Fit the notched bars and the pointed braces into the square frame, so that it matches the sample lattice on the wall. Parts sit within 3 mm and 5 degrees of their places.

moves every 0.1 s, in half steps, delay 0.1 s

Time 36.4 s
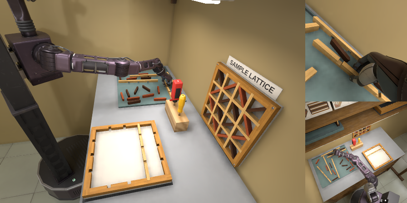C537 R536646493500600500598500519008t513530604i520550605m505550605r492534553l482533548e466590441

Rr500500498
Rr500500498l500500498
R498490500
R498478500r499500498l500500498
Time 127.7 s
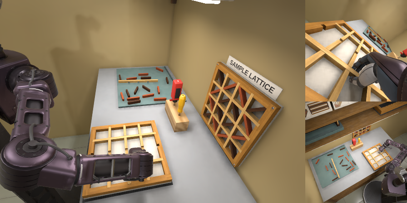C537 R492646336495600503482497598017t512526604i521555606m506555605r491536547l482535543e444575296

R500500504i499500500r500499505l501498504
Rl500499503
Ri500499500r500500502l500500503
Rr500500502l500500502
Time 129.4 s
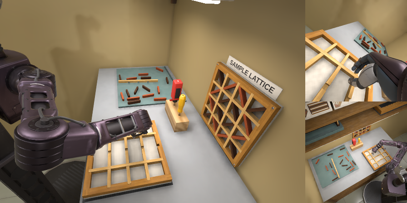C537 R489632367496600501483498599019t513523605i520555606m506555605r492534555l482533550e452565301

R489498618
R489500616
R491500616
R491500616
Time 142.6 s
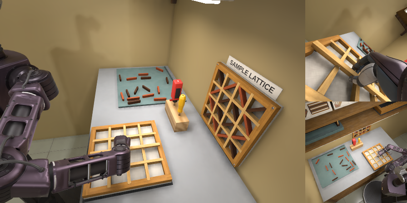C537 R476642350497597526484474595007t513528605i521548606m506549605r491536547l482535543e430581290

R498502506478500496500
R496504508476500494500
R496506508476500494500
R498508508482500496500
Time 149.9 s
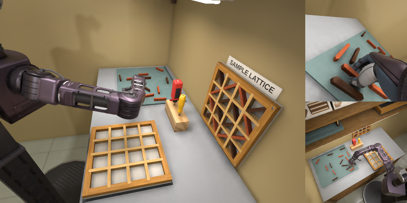C537 R481646449500600500472500596015t513525605i520552606m506553605r491534555l482533550e486590362

Rt499500500i500499500m499494500
Rt500504499i500497499m500498499
Rt501510497i499496498m500498498r500500498l500500498
hold
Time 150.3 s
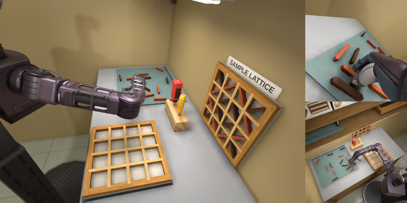C537 R481646449500600500472500596010t513526605i520549606m505548606r491534555l482533550e486590362

Rt501510497i499495498m500496498r500500497l500500498
Rl500500498
Rr500500498
Rr500500498l501501498
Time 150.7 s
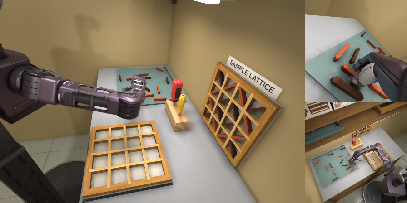C537 R481646449500600500472500596008t513528605i520548606m506549605r491534552l482533547e486590362

R498496500
R498486500r500501498l500500498
R496470498
R496452492500498500500
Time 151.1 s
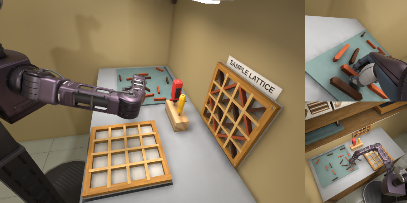C537 R481645449500600500472500596008t513528605i520548606m506549605r492534550l482534545e486589362

R494440478502494502500
R490440448504486504500m499495498r500501499l500501499
R484448416506476506500
R481462392508470506500
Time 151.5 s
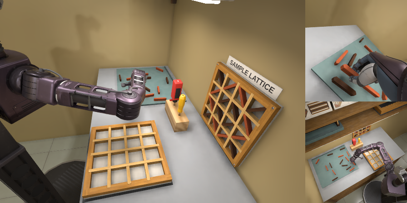C537 R479634442499600502466498594008t513528605i520548606m505549605r492535549l482534544e486585357

R481478386508468508500
R479488386508468508500
R479494386508468510500
R479498384506468510500
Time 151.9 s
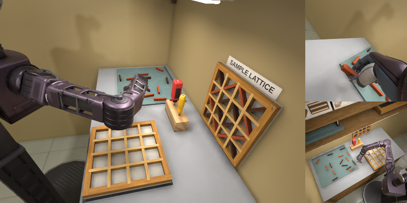C537 R476630420493600507447490584008t513528605i520548606m505549605r492535548l482534544e482576338

R481500384506468510500e462460430
R481504384506468510500e462470440
R481506388506468510500
R481512390504468510500
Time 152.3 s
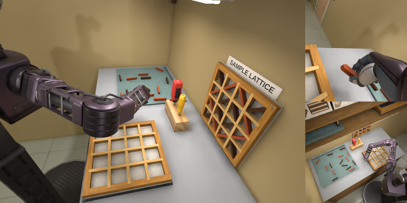C537 R472630398485598510431483571008t513528605i520548606m505549605r492535548l482534544e475568323

R483518398502472510500
R488526416502476510500
R490532438500482508500
R494532466500490504500
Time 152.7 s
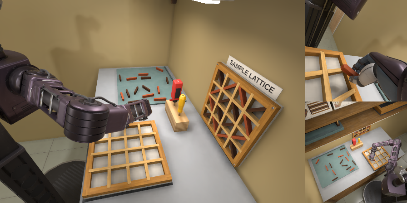C537 R469634379478597510421476557008t513528605i520548606m505549605r492535548l482534544e469564316

R496526488
R498516500
hold
hold
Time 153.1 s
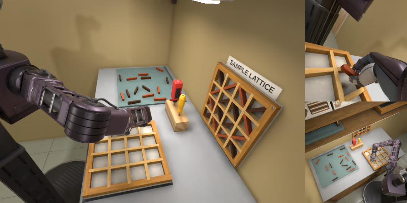C537 R468638376476597509420475555008t513528605i520548606m505549605r492535548l482534544e469565316

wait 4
R500500504
hold
hold
hold
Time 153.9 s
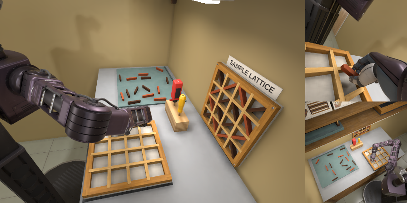C537 R468638376476597509420476554008t513528605i520548606m505549605r492535548l482534544e470565317

R498500502
R498504502
R498508502498500502500
R500512502498502502500
R500512502498502502500
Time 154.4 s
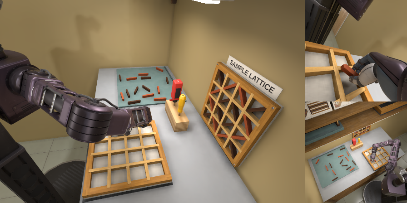C537 R468639376476597508420475555008t513528605i520548606m505549605r492535548l482534544e470565317

R500510502
R498508502
R500504504
R500502506502500498500
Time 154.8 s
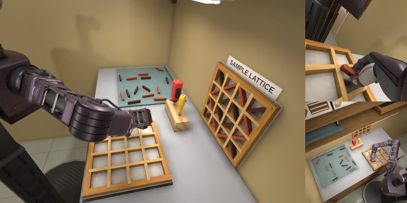C537 R468641376475597508421475555008t513528605i520548606m505549605r492535548l482534544e471566318

R500504506508500496500
R498506502510500492500
R498504500506500490500
R498502500500500490500
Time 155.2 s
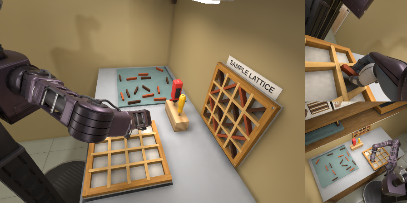C537 R469642377479597512420475554008t513528605i520548606m505549605r492535548l482534544e471566318

R498500502492500486500
R496502504486500478500
R492502504484500474500
R492504506484500476500
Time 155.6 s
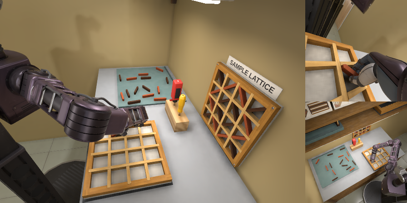C537 R469643377490599506418488555008t513528605i520548606m505549605r492535548l482534544e469564316

R494506504490500484500
R498508504
R498510502
R498512500
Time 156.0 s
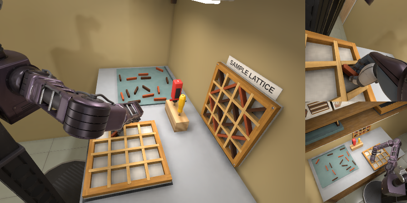C537 R468644377499600501417499556008t513528605i520548606m505549605r492535548l482534544e469562317

R498512500
hold
hold
hold
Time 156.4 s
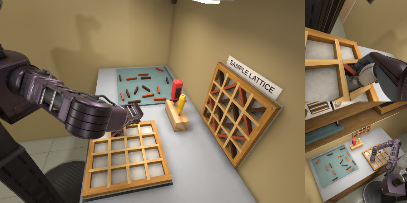C537 R468646377499600501417499556009t513527605i520549606m505549606r492535548l482534544e470563317

Rt500506498i499496499m500497499
Rt500501500i500499500m500499500
Rt500499500i500502500m500502500
Rt500497500i500504500m500504500
Rt500495500i500507500m500506500r500500501l500500501
Rm500505500r500498502l500499503
Rt500499500i500503500r500498503
Rm500503500r500498503
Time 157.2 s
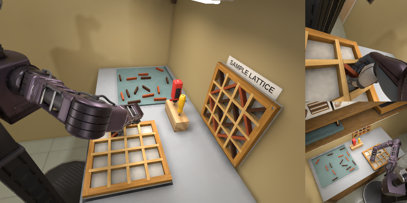C537 R468646377499600501417499556019t513523605i520555606m505553605r492534550l481534545e470563317

Rm500503500r500500502l500500501
Rr500500502l501500501
Rm500504501r500500502l501500501
R498498504l500500501
R498494504t500501499r500500502l500500501
R498484504m500504501l500500501
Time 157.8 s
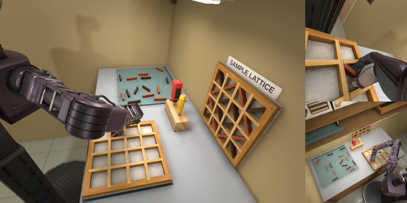C537 R468646377499600501417499556019t513523605i520556606m505554605r492533554l482533548e470563317

R500470506m500504501l500500501
R504454514498504500500r500501501l500500501
R512446532498508500500t500499501m500499500
R524452562500514500500m500498500l501499501
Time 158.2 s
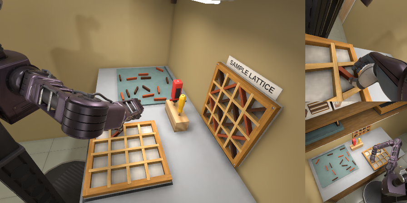C537 R469639378499600500418499557020t513524604i520556606m505558606r492534556l482533549e468561316

R536462590500518500500m500498500
R545476604500522500500
R545486606500522500500
R545492608500524500500
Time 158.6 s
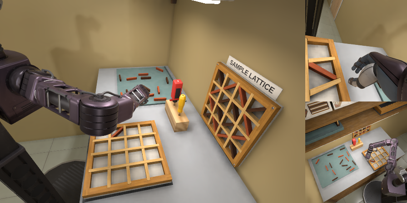C537 R476632395499600500425499567020t513523605i520556606m505556606r492534556l482532550e474566322

R545494608500524498500
R545496610500524498500
R545498608500524498500
R547500608500524498500
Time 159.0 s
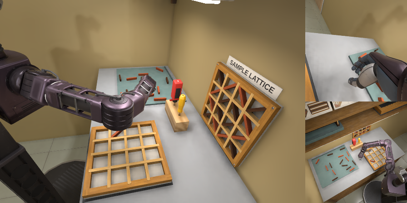C537 R485631416499600500437499578020t513523605i520556606m505556606r492534556l482532550e482576336

R547502608502524498500e520536592
R545504608502524498500
R545504606500522496500
R543506602500522496500
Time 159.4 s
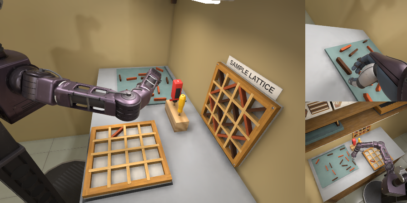C537 R494632437498600500450499587020t513523605i520556606m505556606r492534556l482532550e486584354

R540508596500522496500
R534512580500518498500
R526514562500514498500
R516514540
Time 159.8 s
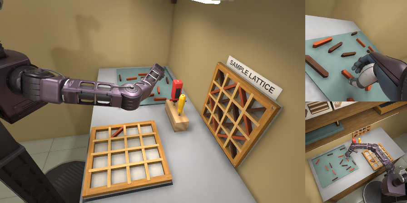C537 R502634455498600499462500593020t513523605i520556606m505556606r492534556l482532550e486588373

R508512520502506496500
R504508506
hold
R498500500
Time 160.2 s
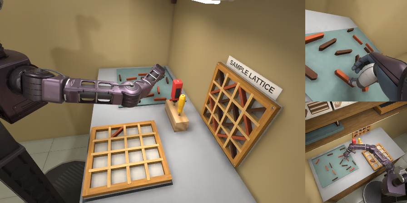C537 R504636459499600500466500594020t513523605i520556606m505556606r492534556l482532550e485590380

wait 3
R498498498
R498496496
hold
hold
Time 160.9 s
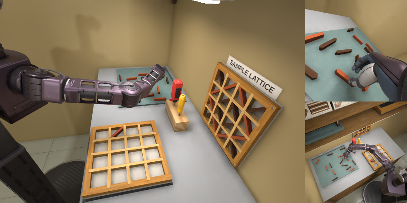C537 R504636459500600500465500594020t513523605i520556606m505556606r492534556l482532550e485590379

hold
R496510500
R496524500
R496534500
R498534498
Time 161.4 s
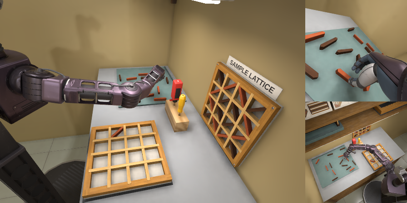C537 R504638459500600500465500594020t513523605i520556606m505556606r492534556l482532550e484591379

R498532498
R498526498
R496520500
R498512500
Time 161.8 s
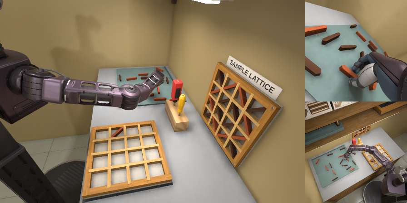C537 R504645459500600500465500594020t513523605i520556606m505556606r492534556l482532550e484594380

hold
hold
hold
Rt500506500i500493500m500494500
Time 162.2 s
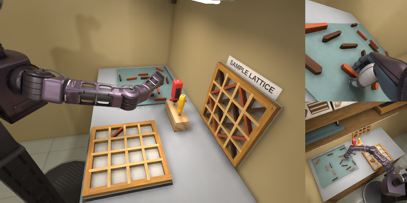C537 R504646459500600500465500594020t513523605i520556606m505556606r492534556l482532550e483595380

hold
Rt500506499i500493499m500494499
Rt500506499i500493499m500494499
Rt500503499i499498499m500499499
